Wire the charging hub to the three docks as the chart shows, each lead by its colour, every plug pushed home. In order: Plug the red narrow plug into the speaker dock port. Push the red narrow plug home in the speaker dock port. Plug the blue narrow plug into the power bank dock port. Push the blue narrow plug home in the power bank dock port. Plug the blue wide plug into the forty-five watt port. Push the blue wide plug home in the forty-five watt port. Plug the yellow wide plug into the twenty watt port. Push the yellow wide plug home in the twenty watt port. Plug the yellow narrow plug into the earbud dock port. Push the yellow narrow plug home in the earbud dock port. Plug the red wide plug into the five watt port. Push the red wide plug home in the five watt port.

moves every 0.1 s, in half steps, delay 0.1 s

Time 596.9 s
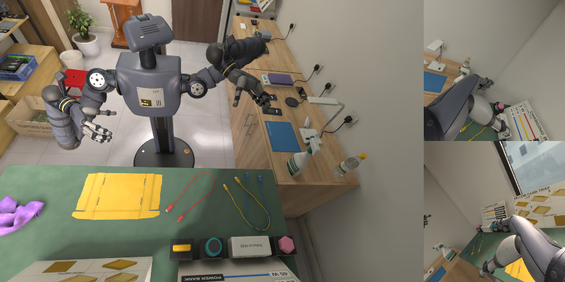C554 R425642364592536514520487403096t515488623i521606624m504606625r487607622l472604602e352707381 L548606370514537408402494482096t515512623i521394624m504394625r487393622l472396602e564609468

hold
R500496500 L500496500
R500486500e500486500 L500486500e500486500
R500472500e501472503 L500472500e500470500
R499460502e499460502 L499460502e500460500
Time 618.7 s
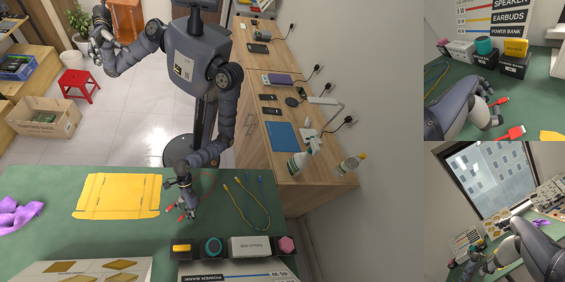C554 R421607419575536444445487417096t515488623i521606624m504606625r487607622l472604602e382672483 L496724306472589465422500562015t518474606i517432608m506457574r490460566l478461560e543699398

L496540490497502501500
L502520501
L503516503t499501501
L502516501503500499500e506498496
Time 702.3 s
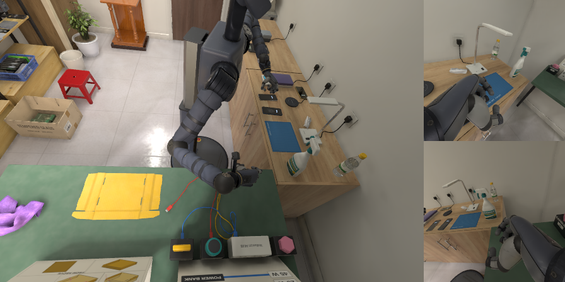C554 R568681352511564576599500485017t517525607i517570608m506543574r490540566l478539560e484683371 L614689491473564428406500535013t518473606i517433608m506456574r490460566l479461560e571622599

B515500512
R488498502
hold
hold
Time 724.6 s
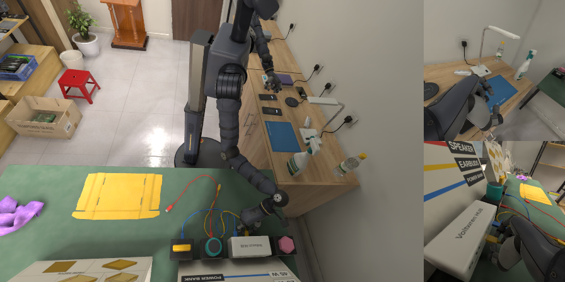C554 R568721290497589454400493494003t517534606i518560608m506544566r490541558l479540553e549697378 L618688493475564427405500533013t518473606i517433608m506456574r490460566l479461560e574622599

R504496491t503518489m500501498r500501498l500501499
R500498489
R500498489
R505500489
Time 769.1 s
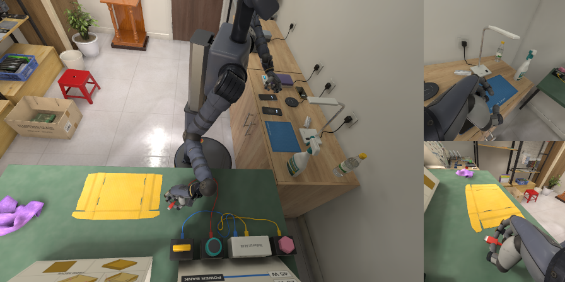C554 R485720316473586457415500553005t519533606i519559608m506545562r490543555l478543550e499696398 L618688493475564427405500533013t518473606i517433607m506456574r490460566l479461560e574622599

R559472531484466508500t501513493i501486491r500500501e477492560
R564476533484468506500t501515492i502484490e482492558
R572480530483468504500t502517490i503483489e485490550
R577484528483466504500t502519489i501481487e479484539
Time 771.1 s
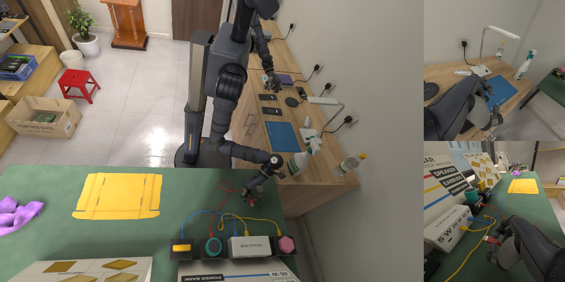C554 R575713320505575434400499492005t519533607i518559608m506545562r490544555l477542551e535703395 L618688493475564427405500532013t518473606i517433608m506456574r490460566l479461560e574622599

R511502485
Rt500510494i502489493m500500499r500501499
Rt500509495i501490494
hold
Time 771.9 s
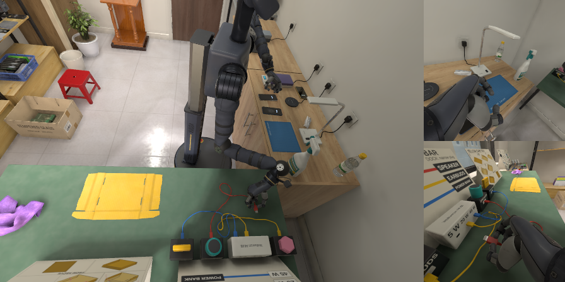C554 R579714315504577436400500493005t519533607i519559608m506545562r490544555l478542550e540702391 L618688493475564427405500532013t518473606i517433608m506456574r490460566l479461560e574622599

R503524436523500501500
R502524423527500503500t500511494i502488492m500500501r500499500e552480454
R503516436523500501500t500510495i502489493e557482472
R504506460515500500500t501512494i503487492e545486486
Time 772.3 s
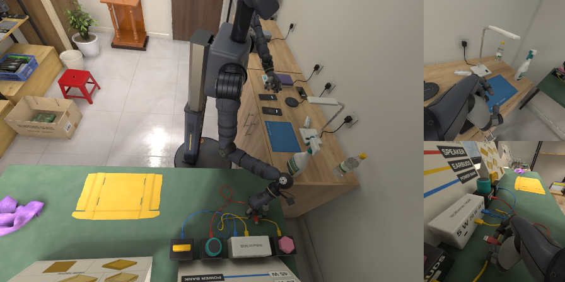C554 R579719303503586448400500494005t519533607i518559608m506545562r490544555l478542550e548699383 L618688493475564427405500532013t518473606i517433607m506456574r490460566l479461560e574622599

R501498483t501514492i503485490e524492495
Rt501513493i499486491
Rt502509495i496490493m500500499r499501500
Ri498490494
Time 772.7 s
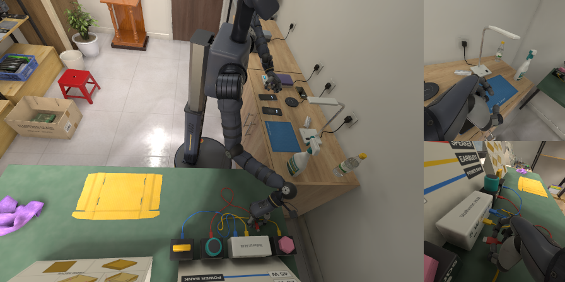C554 R580720298503589455400500494004t518533606i522559608m506545563r490543556l478542550e554697382 L618688493475564427405500532013t518473606i517433608m506456574r490460566l479461560e574622599

hold
R499500493m500500501
R496500488500502500500e516494498
R498500484500504500500e524492499
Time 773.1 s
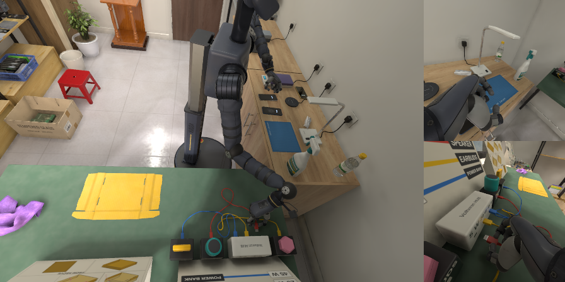C554 R579720297503589454400500494005t519533607i518559608m506545562r489544556l478542551e554697381 L618688493475564427405500532013t518473606i517433608m506456574r490460566l479461560e574622599

R499500487500504500500e520492498
R498500490e512496498
Re505498498
hold
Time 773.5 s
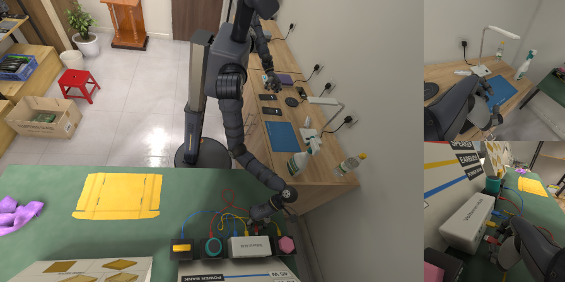C554 R579720294502589454400500496005t519533607i518559608m506545563r489544556l478542551e558696381 L618688493475564427405500533013t518473606i517433608m506456574r490460566l479461560e574622599

hold
hold
hold
hold
hold
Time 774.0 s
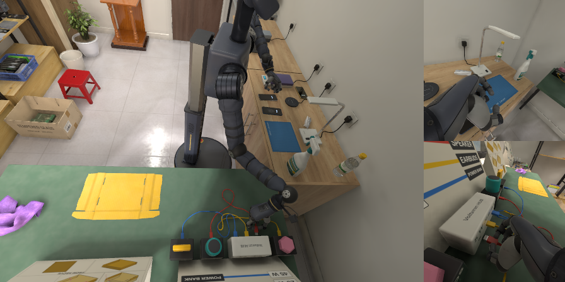C554 R579720294502589454400500496005t519533606i518559608m506545563r489544556l478542551e558696381 L618688493475564427405500533013t518473606i517433607m506456574r490460566l479461560e574622599

hold
hold
hold
hold
hold
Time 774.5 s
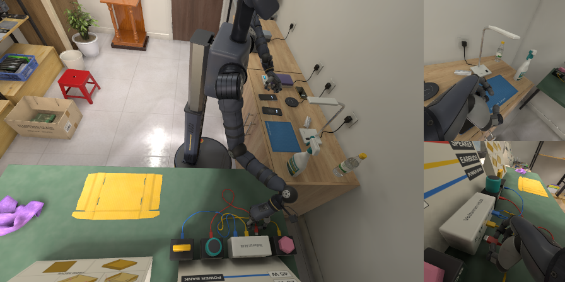C554 R579720294502589454400500496004t519533606i518559608m506545563r489544556l478542551e558696381 L618688493475564427405500533013t518473606i517433608m506456574r490460566l479461560e574622599

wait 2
R504500495500498500500
R508498490500494500500t499508496
R508498492
hold
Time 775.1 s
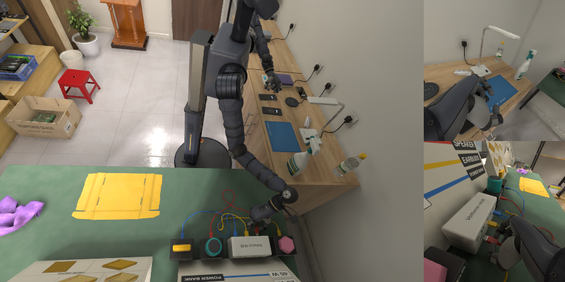C554 R580720293503589454400500494004t519533606i518559608m506545563r489544556l478542551e558696381 L618688493475564427405500533013t518473606i517433608m506456574r490460566l479461560e574622599

hold
hold
R499500497
R500500494
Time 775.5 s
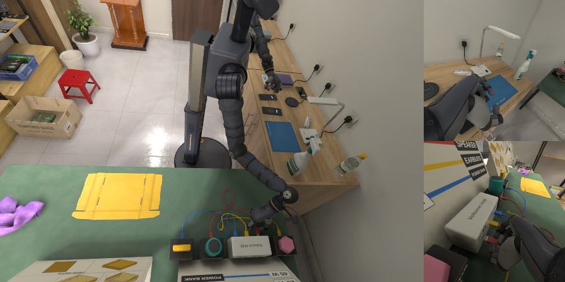C554 R580720293503589454400500493005t519533606i518559608m506545563r489544556l478542551e558695380 L618688493475564427405500533013t518473606i517433608m506456574r490460566l479461560e574622599

R501500492
R500500494
R502500494
R502500494
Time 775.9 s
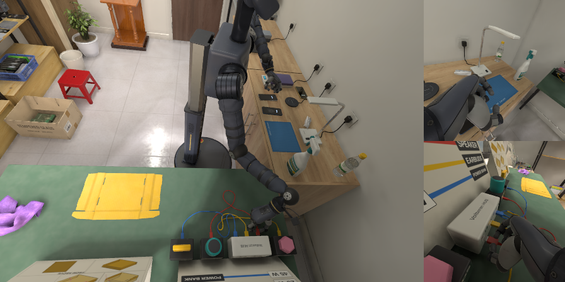C554 R580720292503589455400500493005t518533606i518559608m506545563r489544556l478542551e559695379 L618688493475564427405500533013t518473606i517433608m506456574r490460566l479461560e574622599

R499500491t501510495i503488493
R498500490t501513494i503486491
R502500490t501515492i502484489
R505500487t502516491i501482488
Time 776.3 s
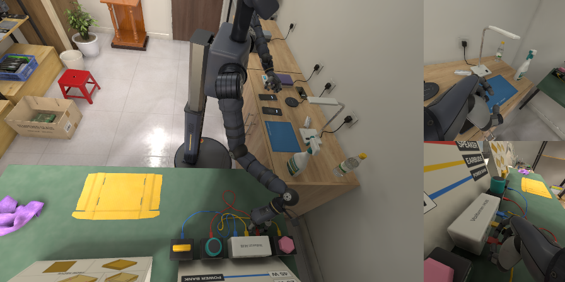C554 R580720291503589454400500494004t517533606i520559608m506545563r489544556l478542551e559695379 L618688493475564427405500533013t518473606i517433608m506456574r490460566l479461560e574622599

R504500486t503518490i502480486
R503500488t504519489i503479485
R504500486
R506500485
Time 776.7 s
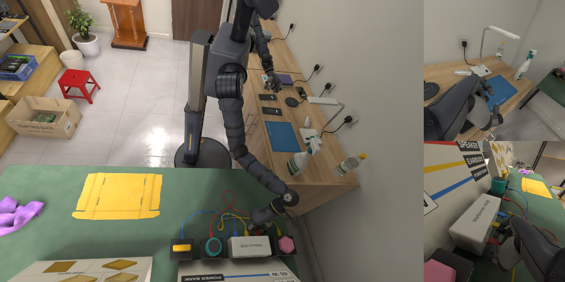C554 R580720290503589454400500494004t516533606i518560608m506545563r489544556l478542551e559694378 L618688493475564427405500533013t518473606i517433608m506456574r490460566l479461560e574622599

R504500484i505480486
R502500486
hold
hold
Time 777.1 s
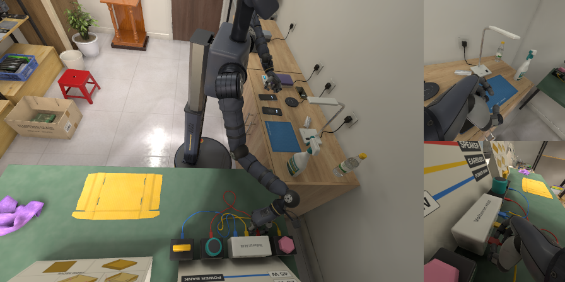C554 R580720289503589454400500494005t517533606i518560608m506545563r489544556l478542551e560694377 L618688493475564427405500532013t518473606i517433608m506456574r490460566l479461560e574622599

hold
R500500496t503515492i503484490
R499500502t501505498i501494497
Rt500499500i500501500
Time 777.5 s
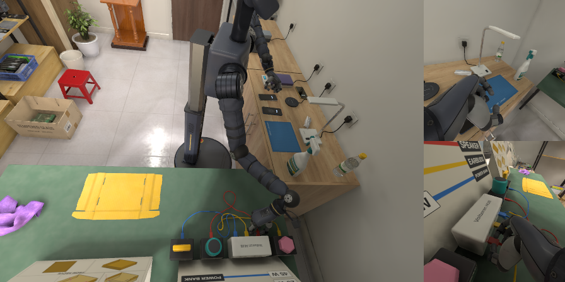C554 R580720289503589454400500494005t518533606i519559608m506545563r489544556l478542551e560694377 L618688493475564427405500532013t518473606i517433608m506456574r490460566l479461560e574622599

Rt499497500i498502500
R501502503500500504500t500496501i499504500
R500504506501500509500t500496500i499504500
R500504506501500509500t500499500i500504500
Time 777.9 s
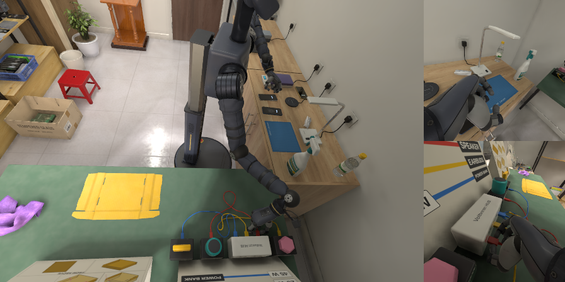C554 R580720290500589454400497493011t517529607i518563608m506545563r489544556l478542551e560694378 L618688493475564427405500533013t518473606i517433608m506456574r490460566l479461560e574622599

R500504504499500508500m500499505r500500503l500499501
Rm500499506r500499504l501498505
Ri500500499m500500506r500497507l500499504
R499500502m500500506r500499504l501499506
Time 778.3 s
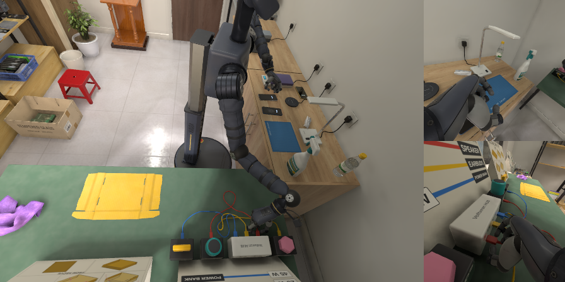C554 R580721291497589454400493493011t517529607i518566608m506544568r490543559l478540554e560694378 L618688493475564427405500533013t518473606i517433607m506456574r490460566l479461560e574622599

Rm500499505
R500500500r500500502l501499504
Rr500500502l500500502
Rt500505500i500495500m500500501r500498503
hold
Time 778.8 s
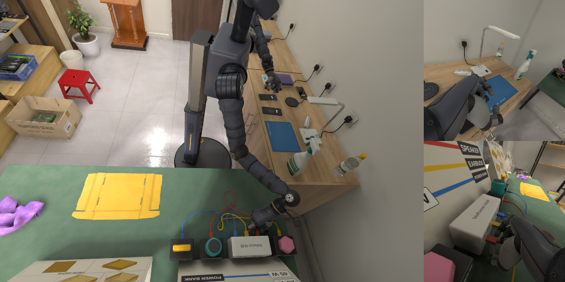C554 R580721291497589454400493493011t517529607i518565608m506543573r490542564l479539559e559694378 L618688493475564427405500532013t518473606i517433608m506456574r490460566l479461560e574622599

Ri500495500
Rt500499500
Rt501505496i501493496m500500499r500500499l501500499
Rt502513492i503486492m500500497r500500497l501500497
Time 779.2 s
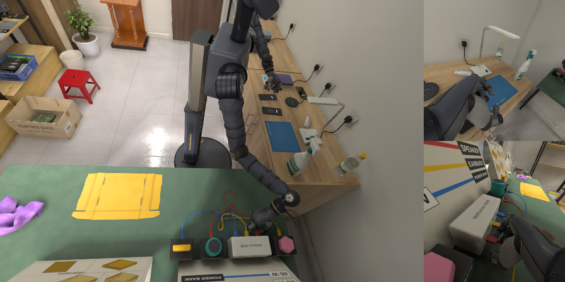C554 R580721291497589454400493493004t517533606i518560608m506543574r490540566l478539559e559694378 L618688493475564427405500533013t518473606i517433608m506456574r490460566l479461560e574622599

Rt503519489i504481488
Rt503519490m500500497r500500497l501500497
Rt502519489m500500497r500500497
Ri504481488m500500497l501501498
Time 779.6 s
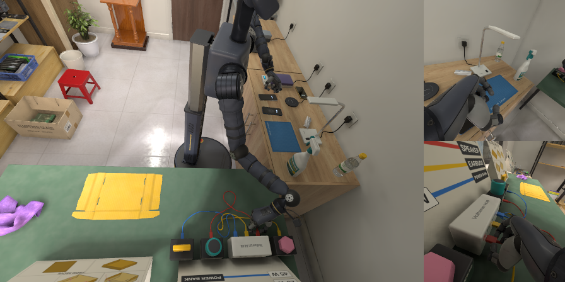C554 R580721291497589454400493493003t518534606i519560608m506543570r490540562l479539556e559694378 L618688493475564427405500533013t518473606i517433608m506456574r490460566l479461560e574622599

Rm500500497r500500497l500500498
R500500500502500501500m500500497l500500498
R501500498m500500497r500501497l500500498
R502500496
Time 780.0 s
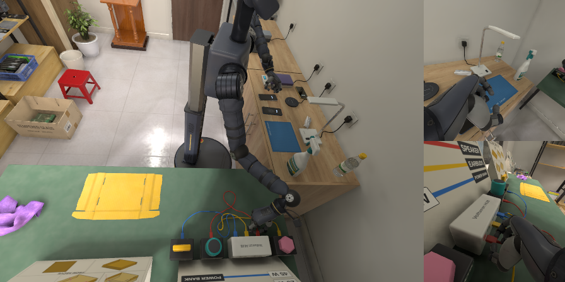C554 R580721291497589454400493493003t517534606i518560608m506543566r490540559l479540553e560694378 L618688493475564427405500532013t518473606i517433608m506456574r490460566l479461560e574622599

R502498494m500501498l500501498
R503498493
R504498491m500501498r500501499l500501499
R498498490
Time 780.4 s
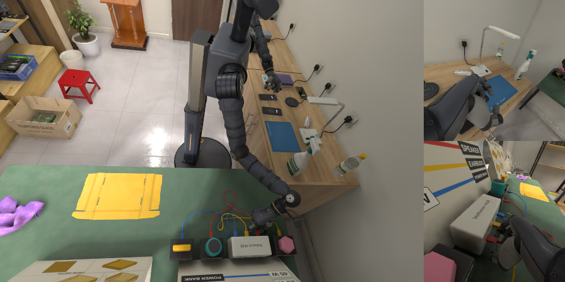C554 R580721291496589455400493494003t517535606i518560608m506544563r490541557l478541551e560694377 L618688493475564427405500533013t518473606i517433608m506456574r490460566l479461560e574622599

R498498488
R505502489r500501499
R505502487
R499500487
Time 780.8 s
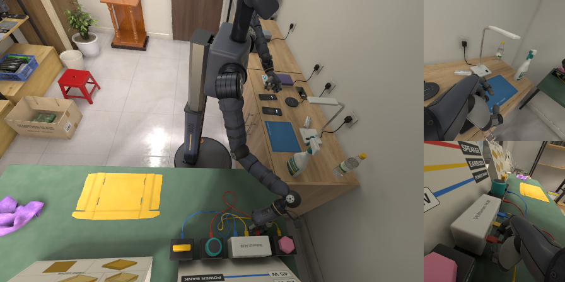C554 R580721290496589455400493494003t516535606i518560608m506545563r490542556l478541551e560693377 L618688493475564427405500533013t518473606i517433608m506456574r490460566l479461560e574622599

R499498487
R502496486
R504496484
hold
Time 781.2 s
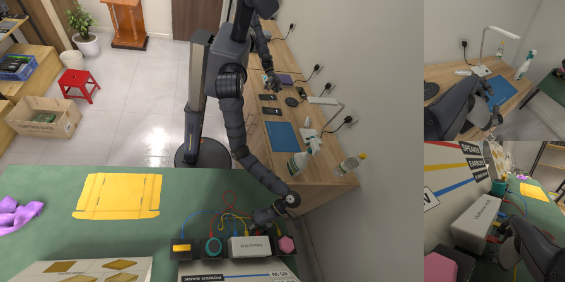C554 R580721290496589455400493494003t516535605i518560608m506545563r490542556l478541551e560693377 L618688493475564427405500532013t518473606i517433608m506456574r490460566l479461560e574622599

R502496486
hold
hold
hold
R500498494t502509495i502489494
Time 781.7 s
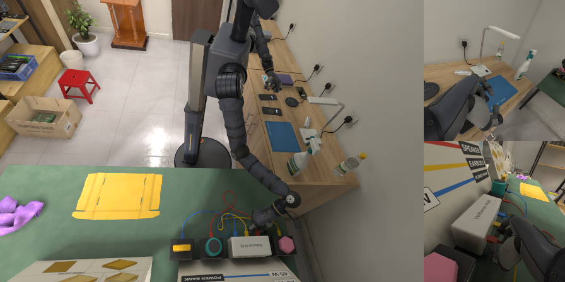C554 R580721290496589455400493494003t516535605i518560608m506545563r490542556l478541551e560693377 L618688493475564427405500533013t518473606i517433608m506456574r490460566l479461560e574622599

R500500500t500501500i500499500
R499500502t500499500i500501500
Rt500497500i500503500
R499496502498500499500t500496500i500504500
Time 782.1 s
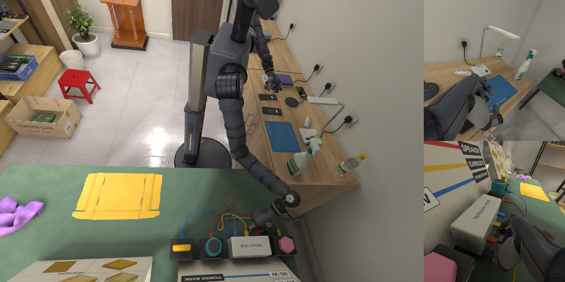C554 R580721290497589454400493494005t516533606i518562608m506545563r490542556l478541551e560694378 L618688493475564427405500533013t518473606i517433608m506456574r490460566l479461560e574622599

R499490502494500498500t500494502i499505500m500499503r500499502l500499501
R500478506491498496500t501496500m500499506r500497503l501497503
R498470514486498496500t501498500m500500506r500499506l501499505
R497468533479500493500i500500499m500500506r500500504l500499503
